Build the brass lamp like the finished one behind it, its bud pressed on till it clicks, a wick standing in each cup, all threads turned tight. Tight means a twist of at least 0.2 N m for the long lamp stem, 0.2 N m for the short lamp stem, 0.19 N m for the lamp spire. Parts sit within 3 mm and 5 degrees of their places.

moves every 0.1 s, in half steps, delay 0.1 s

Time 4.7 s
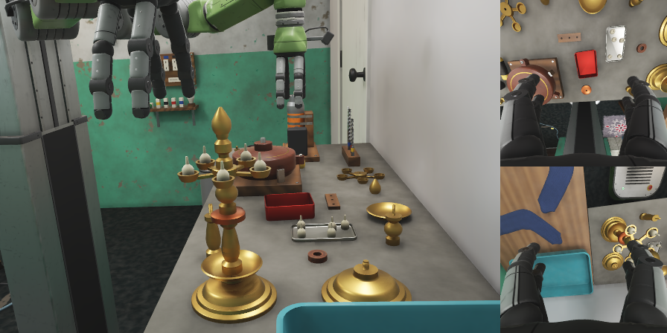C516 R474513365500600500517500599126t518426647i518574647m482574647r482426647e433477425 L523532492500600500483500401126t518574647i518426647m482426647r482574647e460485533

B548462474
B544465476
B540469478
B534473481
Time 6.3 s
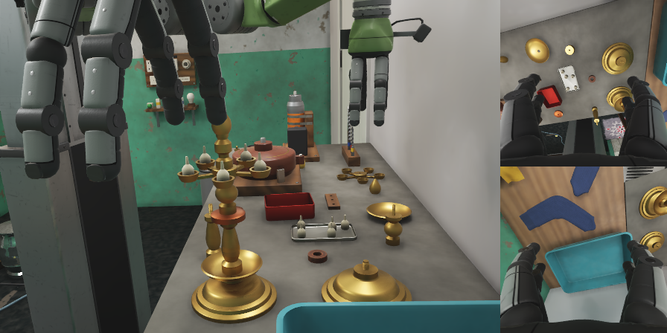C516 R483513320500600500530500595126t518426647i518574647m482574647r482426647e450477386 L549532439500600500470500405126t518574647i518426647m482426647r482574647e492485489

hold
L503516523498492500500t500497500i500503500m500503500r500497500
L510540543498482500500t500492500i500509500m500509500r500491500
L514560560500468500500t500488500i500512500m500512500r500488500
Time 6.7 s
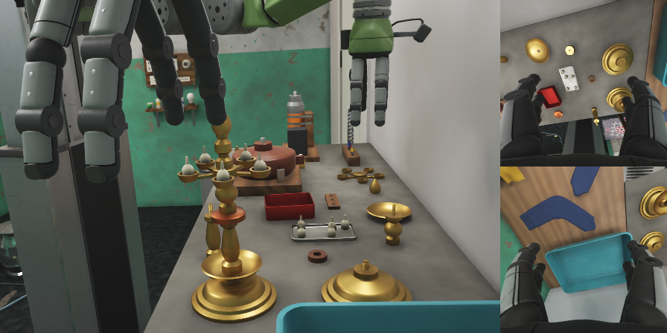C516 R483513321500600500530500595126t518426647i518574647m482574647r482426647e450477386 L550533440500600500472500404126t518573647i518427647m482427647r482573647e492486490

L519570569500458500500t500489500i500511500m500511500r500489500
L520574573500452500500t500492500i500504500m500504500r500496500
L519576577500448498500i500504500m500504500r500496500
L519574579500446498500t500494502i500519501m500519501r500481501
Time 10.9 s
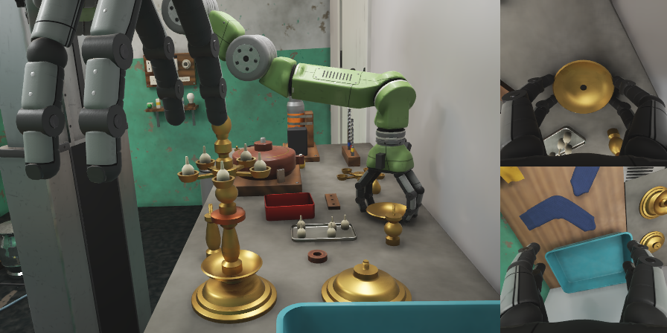C516 R483513320500600500530500595126t518426647i518574647m482574647r482426647e450477386 L571594482500600500572500431087t518552647i518449646m482450646r482552647e500510503

Lt500497500i500512500m500511500r500488500
Lt500492501i500516500m500516500r500483500
hold
hold
Lr500483500
Lt500493500m500512500
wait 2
L500484502
L498468500
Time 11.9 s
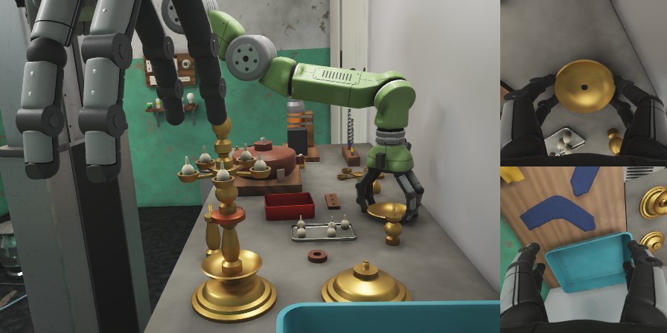C516 R483513321500600500530500595126t518426647i518574647m482574647r482426647e450477386 L571594482500600500572500431084t519551647i518451647m482453647r482551647e500510503

L493450493500494500500
L487434483500486500500
L479426463500480500500
L470424445500474500500
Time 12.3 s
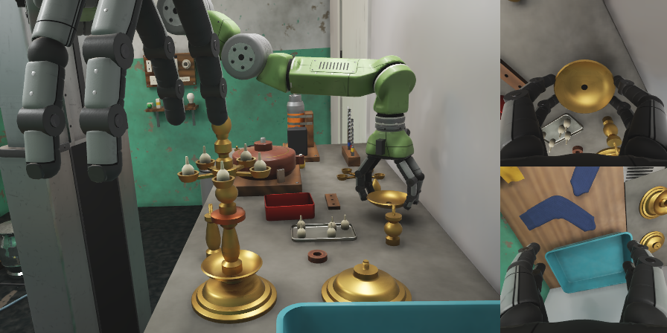C516 R483513321500600500530500595126t518426647i518574647m482574647r482426647e450477386 L570584480500600500575500434084t519551647i518451647m482453647r482551647e497508503

L464430434500470500500
L462438425500468502500
L459448418500466502500
L460456414500464502500
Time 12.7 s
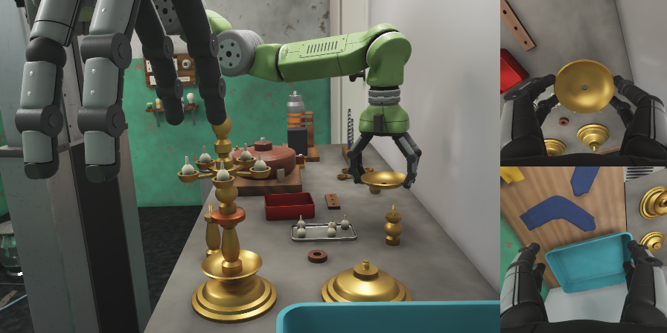C516 R483513320500600500530500595126t518426647i518574647m482574647r482426647e450477386 L563570466501600500588499452084t519551647i518451647m482453647r482551647e492506499

L461470411500462502500
L464482407498462502500
L464492405498462500500
L466498405500464500500
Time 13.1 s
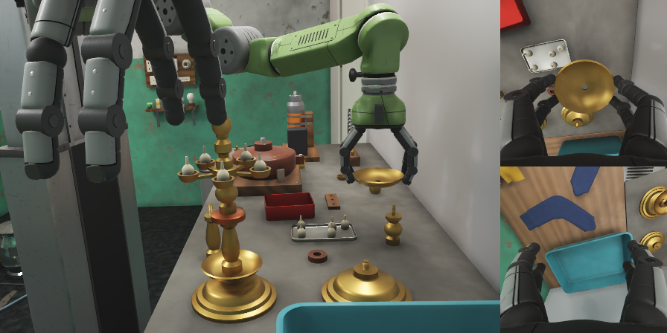C516 R483513320500600500530500595126t518426647i518574647m482574647r482426647e450477386 L554563446500600500598500479084t519551647i518451647m482453647r482551647e492505492

L464504405500464500500
L464506407498464500500
L467510412498468500500
L468512416498472502500
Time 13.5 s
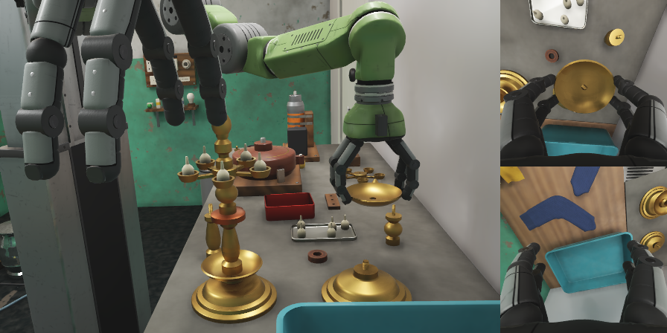C516 R483513320500600500530500595126t518426647i518574647m482574647r482426647e450477386 L547564425501600501600499506084t519551647i518451647m482453647r482551647e494504481

L473518429496476499500
L477524442496482499500
L482530458498486500500
L489532471498488500500
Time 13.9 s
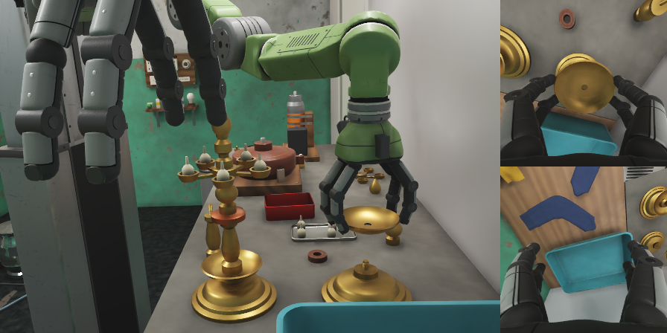C516 R483513320500600500530500595126t518426647i518574647m482574647r482426647e450477386 L541569408500600501597500524084t519551647i518451647m482453647r482551647e495501471

L495530487498492500500
L496524497498496500500
L498516502498498500500
L500508502
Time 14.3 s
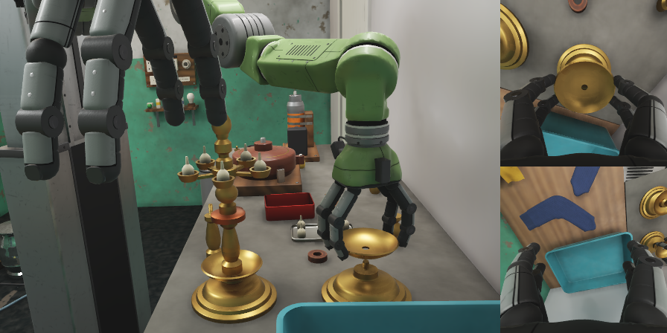C516 R483513320500600500530500595126t518426647i518574647m482574647r482426647e450477386 L539576404500600500595500531084t519551647i518451647m482453647r482551647e496500467

hold
hold
hold
hold
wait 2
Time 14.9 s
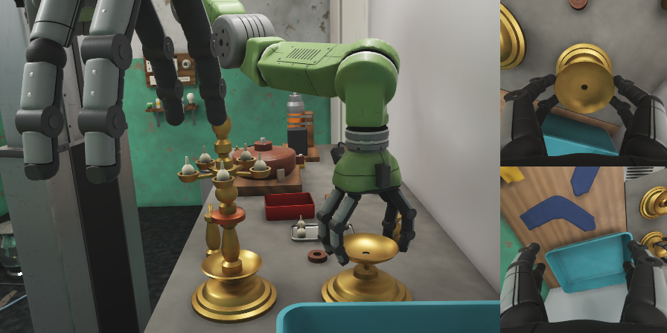C516 R483513320500600500530500595126t518426647i518574647m482574647r482426647e450477386 L539577404500600500595500531084t519551647i518451647m482453647r482551647e496501467

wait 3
L497500504
L498504502
L500506502
L500508502
L500508502
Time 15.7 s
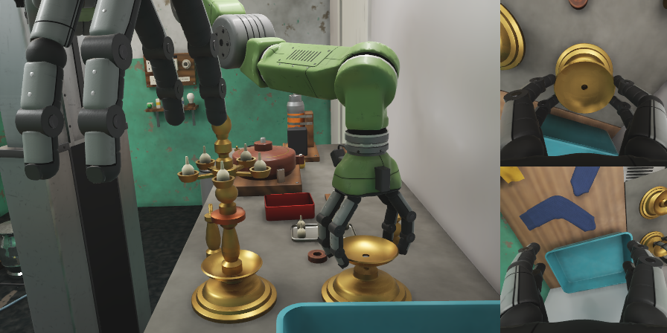C516 R483513320500600500530500595126t518426647i518574647m482574647r482426647e450477386 L539578403500600500595500531084t519551647i518451647m482453647r482551647e496501467

L498508502
L497508504500500500500
L497508504
L500506502
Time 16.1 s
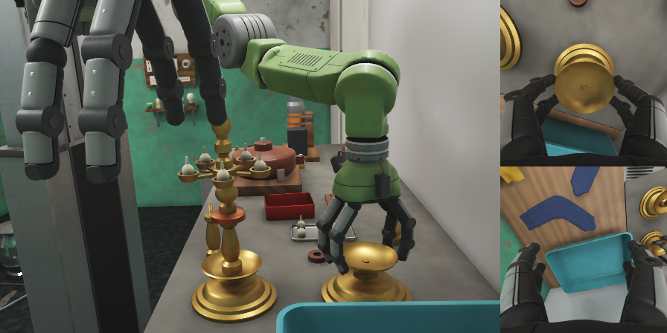C516 R483513320500600500530500595126t518426647i518574647m482574647r482426647e450477386 L539581403500600500595500531084t519551647i518451647m482453647r482551647e496501466

L499506504
L499504504t499494500i501514500m501513499r501483499
hold
L498498502
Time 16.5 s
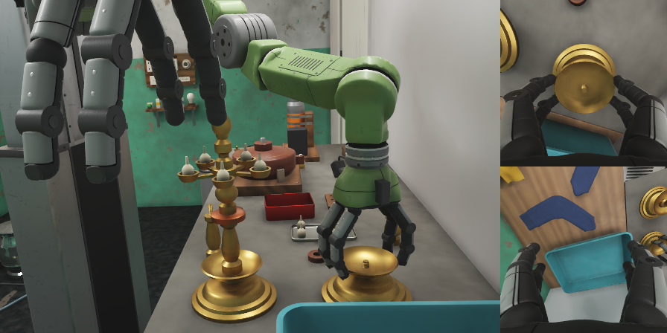C516 R483513320500600500530500595126t518426647i518574647m482574647r482426647e450477386 L539583404500600500595500531084t519551647i518451647m482453647r482551647e497501466

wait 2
Lt500497500i500507500m500506500r500492500
Lt501500500i500500501m500500501r500500501
Lt500501500i500499500m500499500r500501500
Lt500502500i500498500m500498500r500501500
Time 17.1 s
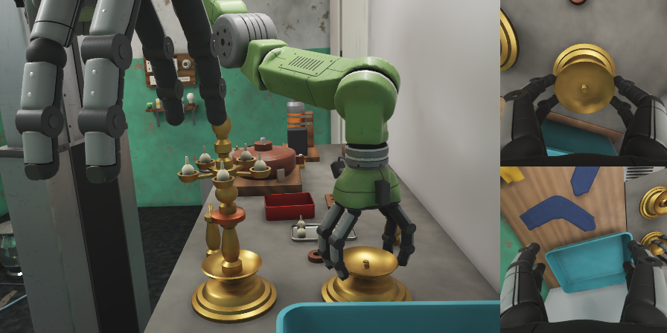C516 R483513320500600500530500595126t518426647i518574647m482574647r482426647e450477386 L539583403500600500595500531085t519552647i518451647m482452647r482552647e497501466

L499500504t499502500i500498500m500498500r500502500
Lt500503500i500497500m500497500r500502500
Lt500505500i500493500m500491500r500507500
Lr500504500
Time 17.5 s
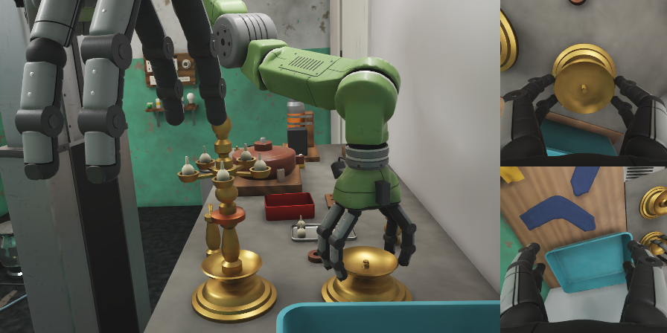C516 R483513320500600500530500595126t518426647i518574647m482574647r482426647e450477386 L539583404500600500595500531091t518555647i518447647m482449647r482554647e497500466

hold
hold
hold
hold
L497484504
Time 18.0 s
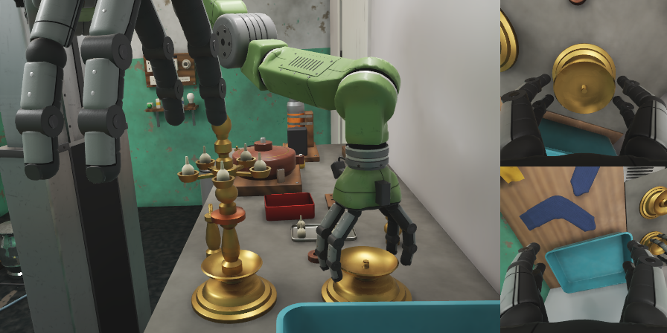C516 R483513320500600500530500595126t518426647i518574647m482574647r482426647e450477386 L539583404500600500595500531100t518558647i518442647m482442647r482558647e497501466

L497462504500498500500
L494442511500492500500
L487428524500484500500
L477428542500476500500
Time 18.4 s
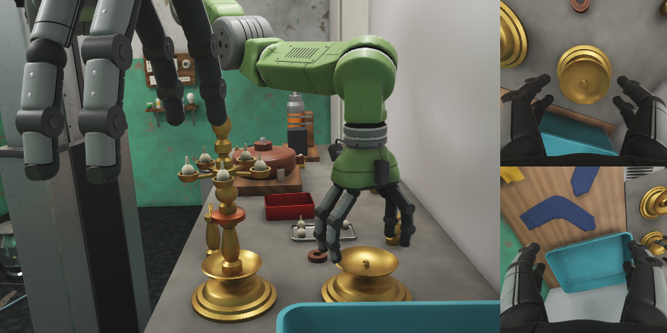C516 R483513320500600500530500595126t518426647i518574647m482574647r482426647e450477386 L538574405500600500594500535100t518558647i518442647m482442647r482558647e495501468

L467442563502472502500
L458460577502470502500t500494500i500505500m500504500r500495500
L450470584502466500500t500488500i500510500m500510500r500490500
L448474587502462500500t500488500i500511500m500511500r500489500
